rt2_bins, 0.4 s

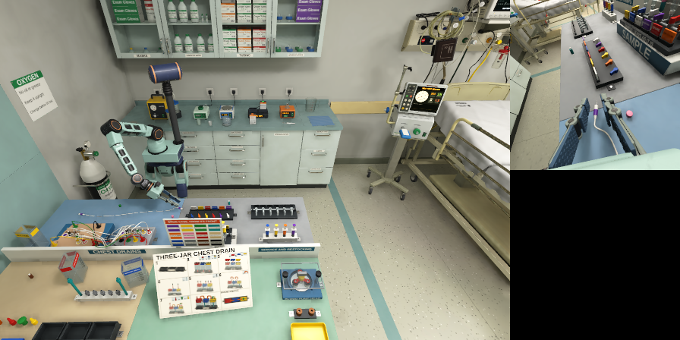R 520 242 921, 6 76 -65, 100 -7 0, 28. Base. Camera 1728 746 2056, -81 1 -59, 1 100 0

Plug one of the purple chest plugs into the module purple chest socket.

0 122 126 124 130 128 87 204 128 128 128
